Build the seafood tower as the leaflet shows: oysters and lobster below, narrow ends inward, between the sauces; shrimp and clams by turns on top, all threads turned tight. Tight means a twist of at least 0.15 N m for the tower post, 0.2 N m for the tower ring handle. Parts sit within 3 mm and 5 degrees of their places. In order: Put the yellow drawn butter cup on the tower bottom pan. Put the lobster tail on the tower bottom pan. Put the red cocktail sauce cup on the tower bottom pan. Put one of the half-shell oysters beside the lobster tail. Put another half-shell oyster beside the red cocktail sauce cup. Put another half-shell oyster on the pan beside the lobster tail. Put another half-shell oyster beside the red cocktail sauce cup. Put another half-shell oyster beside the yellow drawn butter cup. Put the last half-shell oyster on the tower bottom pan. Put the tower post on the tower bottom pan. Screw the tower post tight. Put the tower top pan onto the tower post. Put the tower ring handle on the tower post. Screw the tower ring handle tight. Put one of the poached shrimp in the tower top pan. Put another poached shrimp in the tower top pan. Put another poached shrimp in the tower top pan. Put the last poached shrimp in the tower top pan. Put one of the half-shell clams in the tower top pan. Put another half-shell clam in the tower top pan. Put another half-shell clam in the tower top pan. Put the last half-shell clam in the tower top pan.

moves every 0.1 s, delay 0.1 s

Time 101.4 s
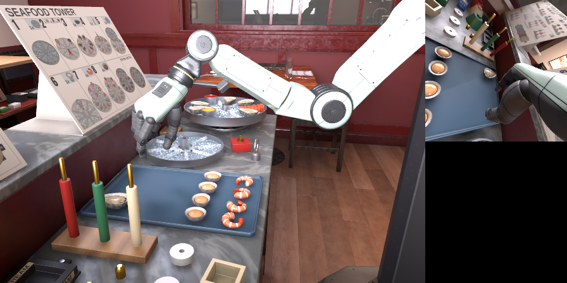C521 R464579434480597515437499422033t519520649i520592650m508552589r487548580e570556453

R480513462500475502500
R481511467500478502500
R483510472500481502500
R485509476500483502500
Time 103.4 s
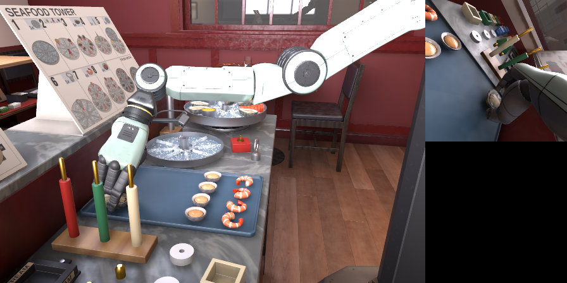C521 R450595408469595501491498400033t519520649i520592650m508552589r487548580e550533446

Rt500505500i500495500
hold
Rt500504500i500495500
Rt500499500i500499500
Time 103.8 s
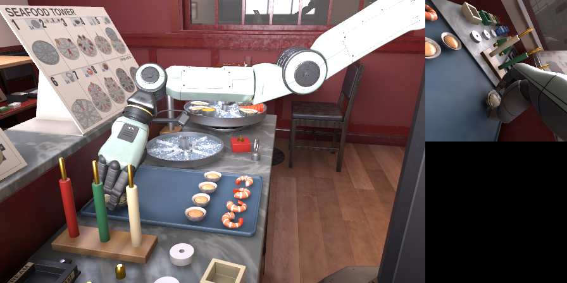C521 R450595408469595501491498400027t520523649i519588650m508552589r487548580e551533446

Rt500503499i500496499m500500499r500500499
Rt500506499i501494499m500500496r500500496
hold
Rt500506499m500500496r500500496
Rm500500496r500500497
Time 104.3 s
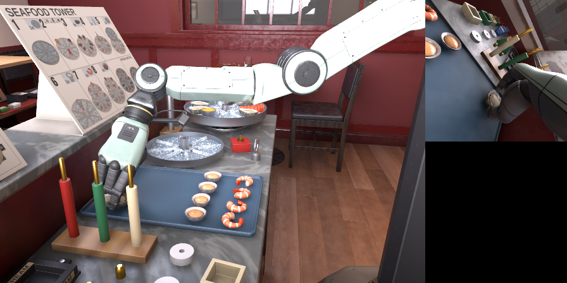C521 R450595408469595501491498400026t520524648i520587650m508552585r487549576e551533446

Ri500494499m500500496r500500497
R500499500m500500496r500500497
R500493500m500500497r500501497
R501487501500501500500
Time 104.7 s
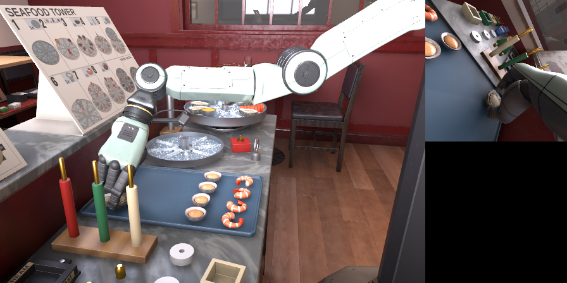C521 R450594408469595501491498400026t520524648i519587650m508552580r487549572e551533446

R505483508500504500500m500501498r500501498
R510482517500507500500
R514483525500509500500r500501498
R517485530500510500500
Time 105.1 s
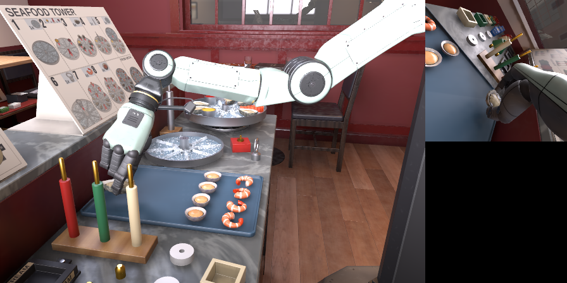C521 R453587414469595503484498401027t520524648i519587650m508553578r487550570e555539447

R519487533500511499500
R522488539500513499500
R525487544500515499500
R527487549500516499500
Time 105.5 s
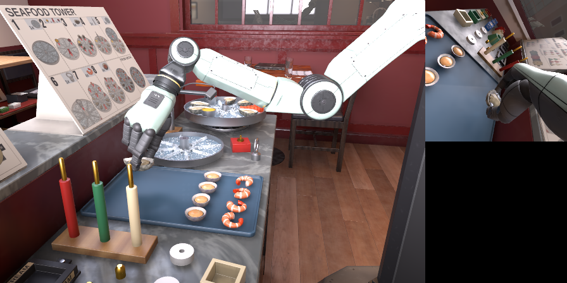C521 R462581430470595509466498406027t520524648i519587650m508553578r487551569e565551453

R528488551501516500500
R529490553501516499500
R529490553500517499500
R529491553500517499500
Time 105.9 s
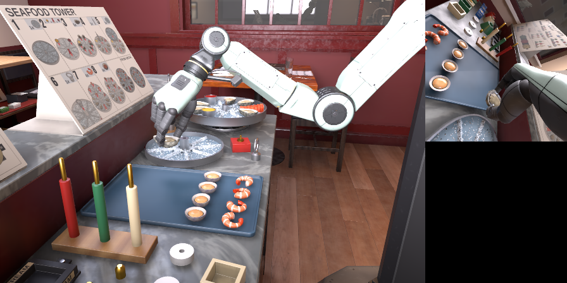C521 R474575452473595515444498417027t520524648i519587650m508553578r487551569e576560460

R529492553501517499500
R529492553501517499500
R529493553501517499500
R529495554501517499500
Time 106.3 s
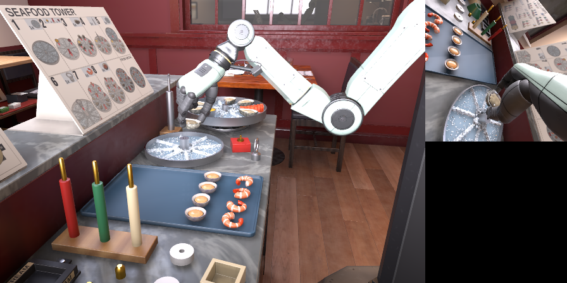C521 R487571475478595522425497434027t520524648i519587650m508553578r487551569e586566466

R529496554500517499500
R529497554500516499500
R528498554501516499500
R529501554501517499500
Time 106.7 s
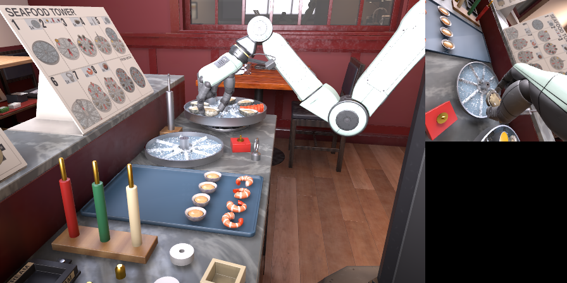C521 R501570499484595526411497454027t520524648i519587650m508553578r487551569e594569472

R529504554501517499500
R525508548501515500500
R521512540501513500500
R514514526501510499500
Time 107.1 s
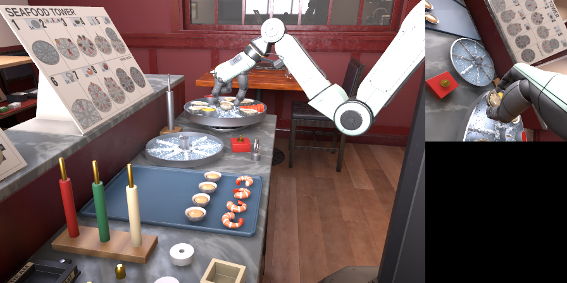C521 R513572521491595529403497477027t519524648i519587650m508553578r487551569e600570477

R507513513501506499500
R502508505501503500500
R501503501
hold
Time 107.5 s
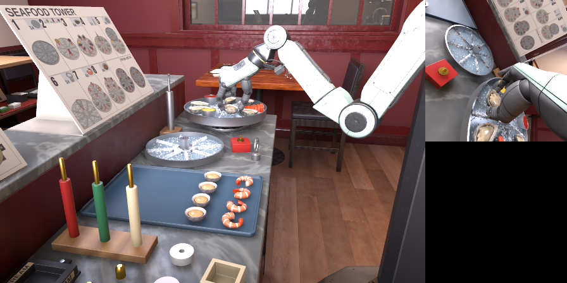C521 R516577526493595530401498484027t519524648i519587650m508553578r487551569e604572477

hold
hold
R499503500
R499506499
R500509499
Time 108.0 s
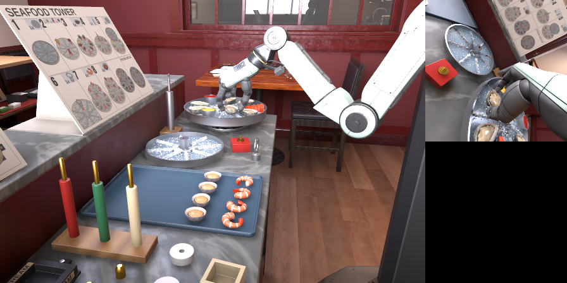C521 R516578526493595531401498484027t519524648i519587650m508553578r487551569e604572476

R500511500
R500509500
R500505500t500504500i501496500
R500502500t500501500i500499500
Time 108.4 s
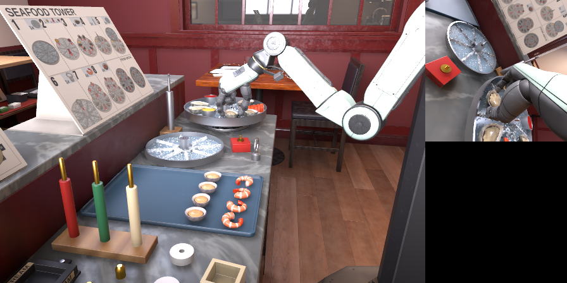C521 R516581526493595530401498484027t520524648i519587650m508553578r487551569e606573475

Rt500499500i500501500
hold
Rt500499500i500501500
Rt500499500i500501500
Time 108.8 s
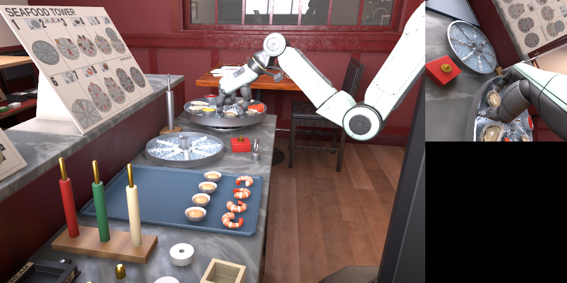C521 R515582526493595531401498484029t519523648i519588650m508553578r487551569e606573475

Rt500497500i500503500
Rt500498500i500502500
Ri500503500m500499505r500499505
Rm500500507r500499506
Rt500499500m500499508r500499507
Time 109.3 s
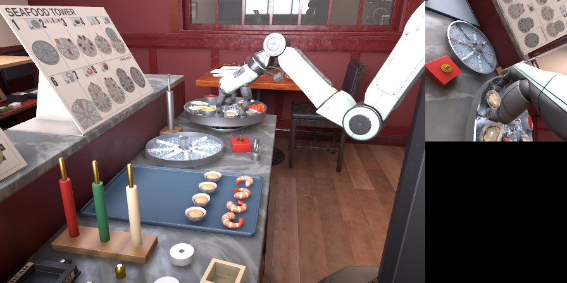C521 R515582526493595531401498484032t519520648i519591650m508553579r487550570e606573475

Rm500500506r500499506
Rm500500504
Rm500500503r500499503
hold
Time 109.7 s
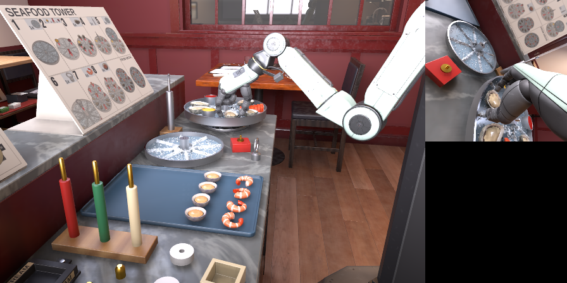C521 R515582526493595531401498484033t519520648i519592650m508552588r487549578e606573475

Rr500500501
R500496500
R500492500
R500487500
R501483499
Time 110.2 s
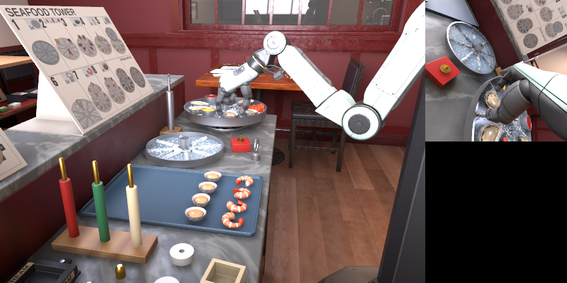C521 R515580526493595531401498484033t519520648i519592650m508552590r487548580e606573475

R500483500
R500486500
R500493500
R500498500
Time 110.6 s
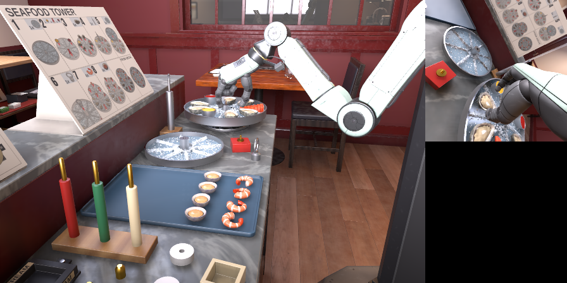C521 R516573526493595531401498484033t519520648i519592650m508552590r487548580e603571478

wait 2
Rt500499501i500502501m500500501
Rt500492502i502510502m499502514
Rt500481502i505517502m498514538
Rt500474499i507523500m499549554
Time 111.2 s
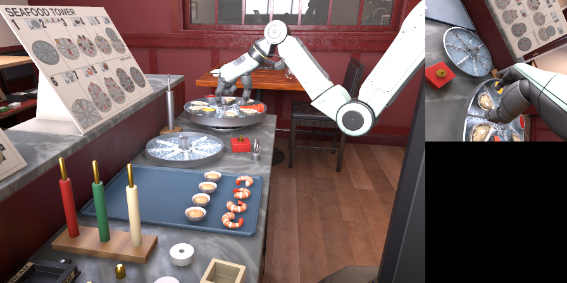C521 R516573526493595531401498484042t519515650i520599652m508552599r487548580e602571478

Rt501479498i508519498m501563544
Rt501486497i507514497m502551519
Rm501527502
Rm500514499
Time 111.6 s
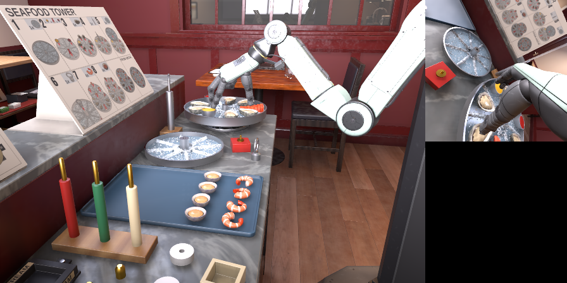C521 R516573526493595531401498484109t520489648i530620651m508615650r487548580e602571478

Rm500508500
hold
hold
R498498500499502499500t500504501i500501500m500499500
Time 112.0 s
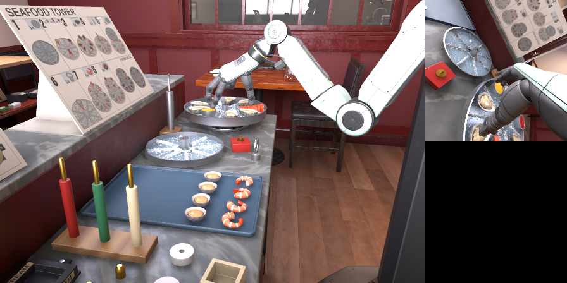C521 R516573526493595531401498484115t520488647i531622650m508625650r487548580e602571478

R494497500499505499500t500509501i500498499m500495500
R489494500498509500500t500512501i500494500m500492500
R485492500497513500500t499512500i500491499m500490500
R481489501497517500500t499511500i500491500m500490500
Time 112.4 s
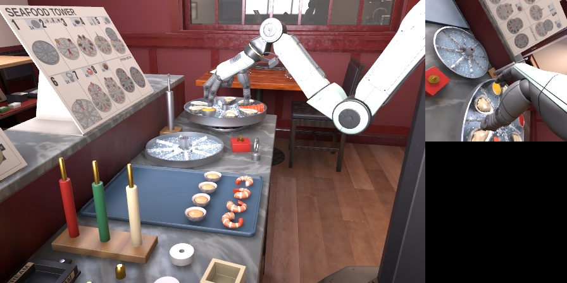C521 R512571526497596528400499495101t520498649i530617650m508619650r487548580e600570478

R477487501497520500500t500511500i500490500m500489500
R475485501497521501500t500511500i500490500m500489500
R474485501496522501500t500511500i500489500m500489500
R475485502496522501500t500511500i500489500m500489500
